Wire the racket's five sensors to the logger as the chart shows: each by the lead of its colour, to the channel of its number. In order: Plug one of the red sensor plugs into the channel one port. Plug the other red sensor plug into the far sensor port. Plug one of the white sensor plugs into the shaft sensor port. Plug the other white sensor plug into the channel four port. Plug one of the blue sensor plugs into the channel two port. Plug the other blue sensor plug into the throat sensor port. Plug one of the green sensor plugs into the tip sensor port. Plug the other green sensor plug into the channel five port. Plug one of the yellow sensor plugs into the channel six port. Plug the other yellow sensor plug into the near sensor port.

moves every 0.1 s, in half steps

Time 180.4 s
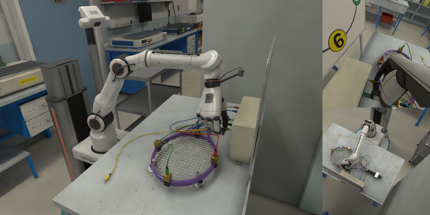C527 R559628447539591511450531419000t524552655i526577657m509563595r486559585l469557577e447566498

R504496495
R502498496
hold
R500498500
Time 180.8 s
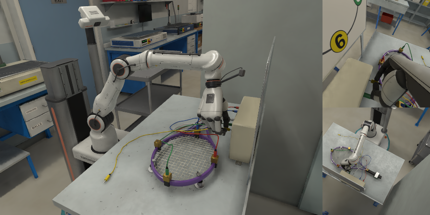C527 R560628446539591511450531419000t524552655i526577657m509563595r486559585l469557577e448567498

hold
Rl501500500
Rm500499501r500500501l501500501
Rm500499502
Rr500500501
Rt501504498i500497498m500500503r500499502l501499502
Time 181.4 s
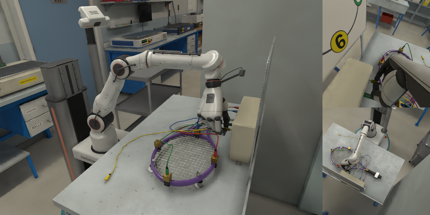C527 R560628446539591511450531419000t524552655i526577657m509562596r486559586l470557578e448567498

Rm500500509r500498508l501498507
Rt501505498i500495498m500500506r500499505l500499505
R500498500i501495498m500500502r500500502l500500501
R502498499m500501498r500501498
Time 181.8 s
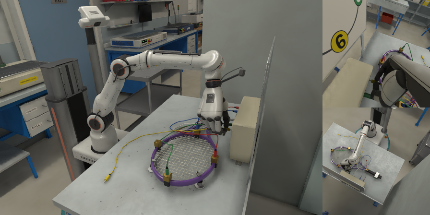C527 R560628446539591511450531419000t523552655i526578657m509561603r486557591l470556583e448567498

R503498498
R505498497m500500499l500500499
R508496494m500500499
R510498493
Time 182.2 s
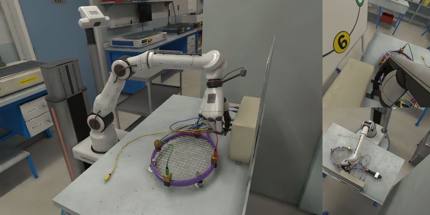C527 R561628445539591511450531419000t523552655i526578657m509562601r486558590l469556581e449568498

R510500493
R510500493
R508498494t502506498i501494497m500500499r499500498l501501499
R507498495
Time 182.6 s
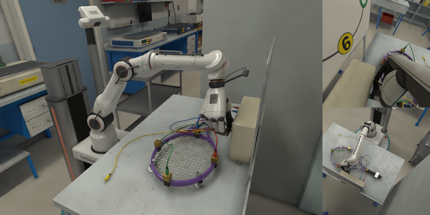C527 R563628445539591511450531419000t522552655i526578658m509562600r486558590l469556581e452569497

Rt503507497i502492496m500500498r500500498l501500498
hold
hold
R499498498t501504499i500496498
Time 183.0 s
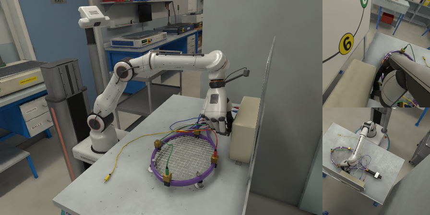C527 R564628444539591511450531419000t523553655i527578658m509562598r486558587l470556579e452570497

R496498501t499500500i499500500m500500501r500500501l500500501
Rt500499500i500501500
Rt500498500i500502500
Rt500497500i500503500
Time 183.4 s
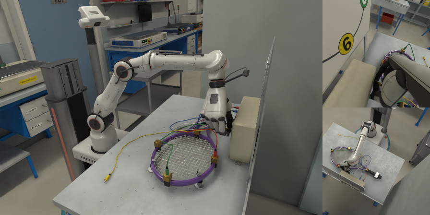C527 R564628444539591511450531419000t522552655i526579658m509562599r486558588l470556580e451569497

R496500501t500497500i499503500
R489500505t501495500i499507500m500500502r500500502l500500502
R482502510t501497500i499506499m500500503r500500503
R478502513t501499500i499504499m500500503l500500502
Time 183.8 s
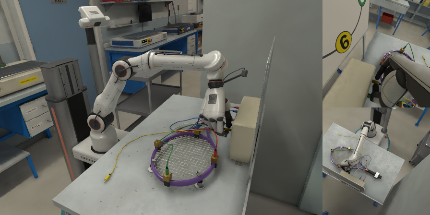C527 R562628445539591511450531419005t523547655i526585658m509562601r486558590l469556581e449568498

R478504513t501506499i500495499m499500504r500499504l501499503
R485502510t501507500
R492500506
Ri501495500m500500501
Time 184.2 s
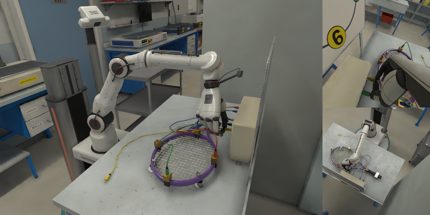C527 R559629448539591511450531419000t524553655i526582657m509562604r486557594l470555584e446566499

Rt500502500i500495500
R497498500t500503500i500495500
Rt500500499i500499499
Rt501506496i501493496m500500498r499501498l500501498
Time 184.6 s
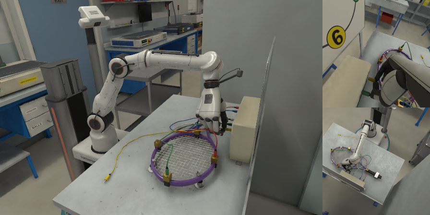C527 R559629448539591511450531419000t524554655i526579657m509561605r486557594l470555584e446566499

Rt502512493i503488493m500500495r500500496l501500496
Rt502516492i503484491r500500496l501501496
Rt502513494i502487493m500500495r500500496l501501496
Rt501509496i501492496m500500496r500500496l501501496
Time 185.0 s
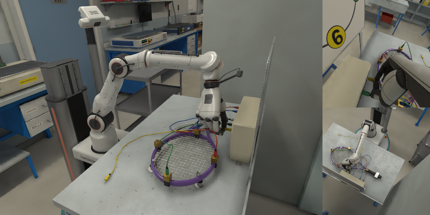C527 R559629448539591511450531419000t524555654i526576656m509562599r486557589l470556580e446566499

Rt501507497i501493497m500500496r500500496
R497498500m500500496r500501496l500501497
Rm500500496r500501496l500501497
Rm500500496r499501496l500501497
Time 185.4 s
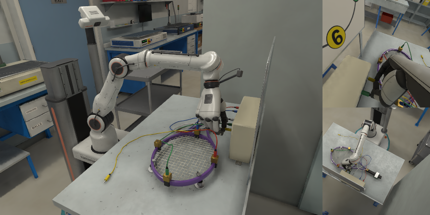C527 R559629448539591511450531419000t524555654i526577656m509562595r486557585l470557576e446566499

Rm500501496r499501497l500501497
hold
Rm500502498r500502498l500501498
hold
hold
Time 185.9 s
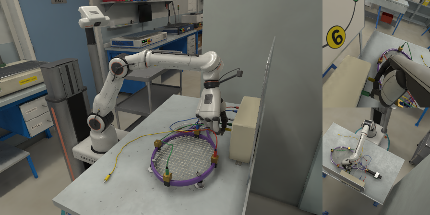C527 R559629448539591511450531419000t524555654i526577656m509564589r485561579l469559572e446566499

Rr499502499
hold
R499498498
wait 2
Rt502511495i502490495
Rt502512494i502488494
R500498500t502514493i503487493
Rt502516492i503485492
Rt503518491i503484490
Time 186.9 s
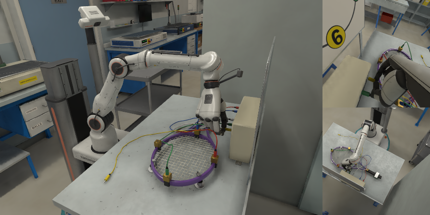C527 R559629448539591511450531419000t524556654i528577656m509564589r485561579l469559572e446566499

hold
Ri501483490
hold
hold
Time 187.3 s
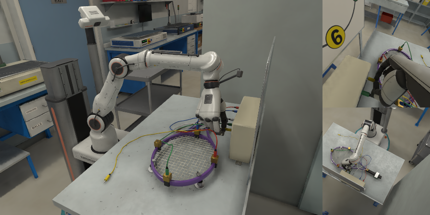C527 R558629448539591511450531419000t524556655i528576656m509564589r485561579l469559572e446566499

R505496497499500498500
R509496496
R513496494
R515496494
